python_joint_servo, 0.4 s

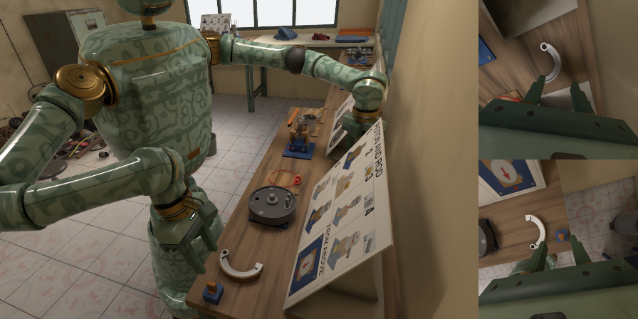R joints 55 65 -51 119 -146 100 4, 470 -309 130, 29 6 -96, 22 -98 0, 44. L joints 88 28 -85 58 -130 103 67, 619 244 106, 0 1 -100, 93 -36 0, 50. Torso joints 313. Base. Camera 755 -541 582, -51 67 -54, 82 56 -8
right.servo_j([0.963, 1.129, -0.893, 2.079, -2.546, 1.745, 0.067])
right.gripper.move(0.044)
left.servo_j([1.530, 0.485, -1.484, 1.012, -2.274, 1.794, 1.174])
left.gripper.move(0.050)
torso.move(0.313)
base.move(0.000, 0.000, 0.000)

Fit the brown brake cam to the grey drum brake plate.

right.servo_j([0.995, 1.168, -0.874, 2.141, -2.529, 1.758, 0.087])
left.servo_j([1.587, 0.544, -1.496, 1.132, -2.268, 1.814, 1.226])
torso.move(0.271)
